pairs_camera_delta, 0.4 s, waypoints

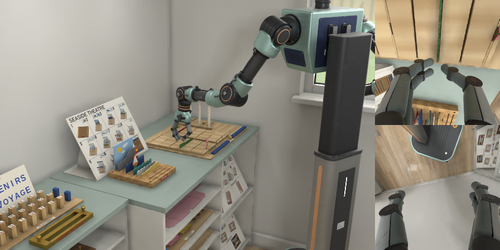R 751 80 2298, 0 95 32, -79 -20 58, 126, tips 0 -75 146, 12 74 147, -12 74 147. L -33 63 2306, -10 92 37, 88 26 -40, 13, tips 0 15 145, 12 -15 147, -12 -15 147. Base. Camera 882, 0 -95 -32

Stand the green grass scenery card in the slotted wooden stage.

R: position x=+0 y=+0 z=+1 rotation rx=-0.1 ry=+0.0 rz=+0.0 thumb thumb_x=+0 thumb_y=+0 thumb_z=+0 index index_x=+0 index_y=+0 index_z=+0 middle middle_x=+0 middle_y=+0 middle_z=+0 | L: position x=+27 y=-19 z=+60 rotation rx=-0.1 ry=-0.2 rz=-0.5 grip=-1 thumb thumb_x=+0 thumb_y=-1 thumb_z=+0 index index_x=+0 index_y=+0 index_z=+0 middle middle_x=+0 middle_y=+0 middle_z=+0 | base forward=+0 left=+0 turn_left=+0.0
